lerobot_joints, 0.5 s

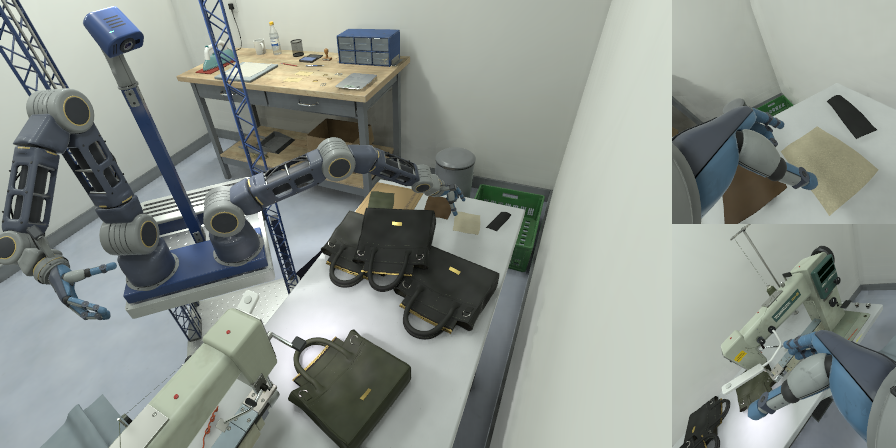R joints 19 -10 -10 142 81 64 -30, 525 -86 1154, 10 97 -23, 93 -17 -32, 81, tips 13 -10 103, 18 89 104, 3 90 105, -11 90 102. L joints 89 70 -5 56 -21 9 75, 199 918 820, 38 35 -86, 68 -73 0, 52, tips 13 5 104, 13 -84 105, 5 -37 62, -8 -34 55. Torso joints 507. Camera 1159 300 1701, -76 13 -64, 26 96 -12
{"right_j1.pos": 19.2, "right_j2.pos": -10.1, "right_j3.pos": -9.9, "right_j4.pos": 142.4, "right_j5.pos": 81.0, "right_j6.pos": 63.6, "right_j7.pos": -30.2, "right_grip.pos": 100, "right_thumb_x.pos": 12.5, "right_thumb_y.pos": -10.3, "right_thumb_z.pos": 103.3, "right_index_x.pos": 17.8, "right_index_y.pos": 89.0, "right_index_z.pos": 104.3, "right_middle_x.pos": 3.3, "right_middle_y.pos": 89.6, "right_middle_z.pos": 105.3, "right_ring_x.pos": -10.6, "right_ring_y.pos": 89.9, "right_ring_z.pos": 102.2, "left_j1.pos": 88.6, "left_j2.pos": 70.3, "left_j3.pos": -4.8, "left_j4.pos": 55.8, "left_j5.pos": -21.3, "left_j6.pos": 8.5, "left_j7.pos": 75.3, "left_grip.pos": 65, "left_thumb_x.pos": 12.8, "left_thumb_y.pos": 4.8, "left_thumb_z.pos": 104.5, "left_index_x.pos": 13.1, "left_index_y.pos": -84.0, "left_index_z.pos": 105.2, "left_middle_x.pos": 4.7, "left_middle_y.pos": -36.6, "left_middle_z.pos": 62.4, "left_ring_x.pos": -8.4, "left_ring_y.pos": -33.8, "left_ring_z.pos": 55.3, "t1.pos": 506.7}

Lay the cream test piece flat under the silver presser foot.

{"right_j1.pos": 19.2, "right_j2.pos": -10.1, "right_j3.pos": -9.9, "right_j4.pos": 142.4, "right_j5.pos": 81.0, "right_j6.pos": 63.6, "right_j7.pos": -30.2, "right_grip.pos": 100, "right_thumb_x.pos": 12.5, "right_thumb_y.pos": -10.3, "right_thumb_z.pos": 103.3, "right_index_x.pos": 17.8, "right_index_y.pos": 89.0, "right_index_z.pos": 104.3, "right_middle_x.pos": 3.3, "right_middle_y.pos": 89.6, "right_middle_z.pos": 105.3, "right_ring_x.pos": -10.6, "right_ring_y.pos": 89.9, "right_ring_z.pos": 102.2, "left_j1.pos": 86.9, "left_j2.pos": 74.7, "left_j3.pos": -6.6, "left_j4.pos": 52.9, "left_j5.pos": -20.7, "left_j6.pos": 7.4, "left_j7.pos": 76.0, "left_grip.pos": 63, "left_thumb_x.pos": 12.7, "left_thumb_y.pos": 4.7, "left_thumb_z.pos": 104.5, "left_index_x.pos": 13.1, "left_index_y.pos": -82.0, "left_index_z.pos": 105.2, "left_middle_x.pos": 4.7, "left_middle_y.pos": -36.6, "left_middle_z.pos": 62.3, "left_ring_x.pos": -8.4, "left_ring_y.pos": -33.8, "left_ring_z.pos": 55.2, "t1.pos": 506.7}
